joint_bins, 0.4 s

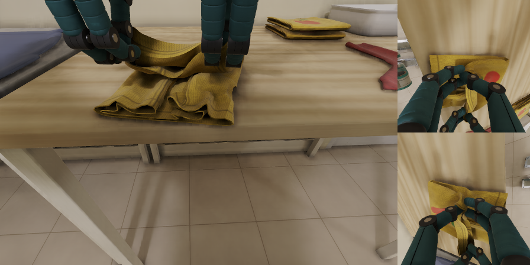R joints 115 41 -78 134 68 -100 -57, 397 -29 842, 42 -5 -90, -90 11 -43, 0, tips 0 -8 143, 12 8 145, -12 8 144. L joints 114 60 -80 142 -112 87 103, 399 91 841, 37 -5 -93, 92 -10 38, 0, tips 0 1 140, 12 -6 145, -12 0 143. Torso joints 366. Base. Head 0 40. Camera 178 0 896, 76 0 -64, 0 -100 0

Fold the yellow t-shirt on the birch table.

141 125 114 131 127 133 140 0 128 128 128 128 128 128 128 128 128 128 128 131 128 148 126 126 0 128 128 128 128 128 128 128 128 128 126 128 128 128 128 128
